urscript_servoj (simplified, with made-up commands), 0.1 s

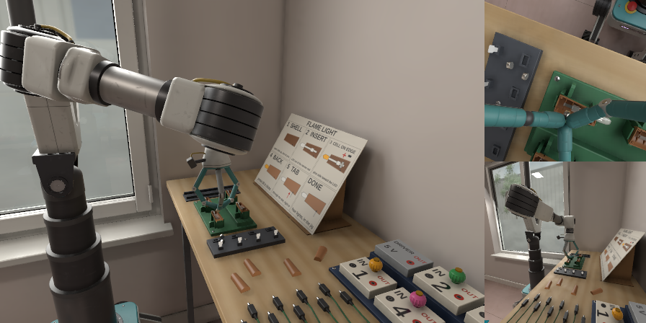R joints 77 42 -101 133 68 -91 12, 403 -129 39, 0 -15 -99, 15 98 -15, 1, tips 0 -7 168, 6 5 167, -6 3 167. Torso joints 362. Base. Camera 169 -924 492, 34 88 -33, 93 -36 0
servoj([1.3503, 0.7366, -1.7687, 2.3218, 1.1847, -1.5949, 0.2068])
rq_move(253)
set_thumb([0.000, -0.007, 0.168])
set_index([0.006, 0.005, 0.167])
set_middle([-0.006, 0.003, 0.167])
set_torso([0.362])
set_base([0.000, 0.000, 0.0000])

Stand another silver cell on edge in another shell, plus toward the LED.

servoj([1.3487, 0.7315, -1.7805, 2.3165, 1.1747, -1.5929, 0.1664])
rq_move(255)
set_thumb([0.000, -0.005, 0.167])
set_index([0.006, 0.003, 0.167])
set_base([0.000, 0.000, 0.0001])
